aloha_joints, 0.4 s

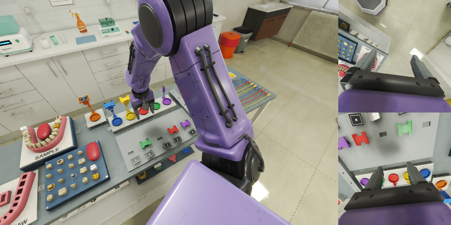R joints 149 3 -16 110 21 -45 13, 465 -352 134, 1 -1 -100, 38 92 0, 65. L joints 161 -17 -50 107 52 -89 -29, 380 447 343, 0 0 -100, 0 100 0, 94. Torso joints 826. Base. Head -53 48. Camera 98 -63 650, 40 -53 -75, -80 -61 0
[2.814, -0.288, -0.877, 1.869, 0.906, -1.551, -0.501, 1.00, 2.597, 0.047, -0.271, 1.927, 0.359, -0.782, 0.220, 0.69, 0.826, 0.000, 0.000, 0.000, -0.920, 0.845]

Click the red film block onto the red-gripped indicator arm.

[2.815, -0.290, -0.876, 1.870, 0.906, -1.550, -0.501, 1.00, 2.612, 0.202, -0.411, 2.165, 0.219, -0.473, -0.031, 0.69, 0.826, 0.000, 0.000, 0.001, -0.919, 0.845]
